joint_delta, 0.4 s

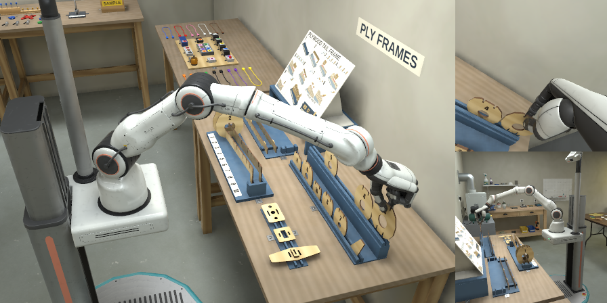R joints 30 43 64 19 42 -55, 802 -333 189, 10 -1 -99, 99 -8 10, 0, tips 22 56 176, 24 75 179, 9 61 96, -14 58 85, -30 57 77. Torso joints 549. Base. Camera 101 -1164 1051, 21 80 -56, 97 -26 0

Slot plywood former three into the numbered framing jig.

R484421550504558440500t501515495i502485494m500501494r499501496l500502496
